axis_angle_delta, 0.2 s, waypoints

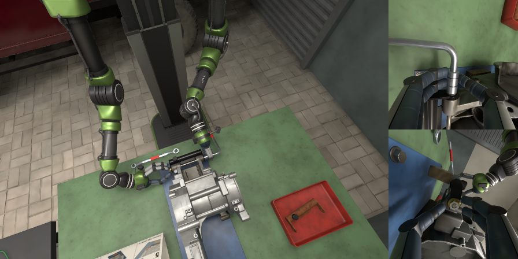R 480 -144 864, 0 100 0, -48 0 88, 30, tips 0 -24 146, 12 23 147, -12 23 146. L 480 59 869, 48 12 -87, 88 -1 48, 14, tips 0 15 143, 12 -16 145, -12 -15 145. Base. Camera 721 -56 1682, -43 10 -90, 33 94 -5

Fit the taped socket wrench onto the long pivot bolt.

right position: 0.0 0.6 -0.1; gripper: 2.3; thumb: 0.0 0.4 -0.1; index: 0.0 -0.4 0.0; middle: 0.0 -0.3 0.0
left position: 0.0 0.0 0.1; rotation: 0.11 -0.98 -0.16 0.1; gripper: 0.0; thumb: 0.0 -2.1 -1.0; index: 0.0 1.9 -0.8; middle: 0.0 1.9 -0.8
base: 0.0 0.0 0.0
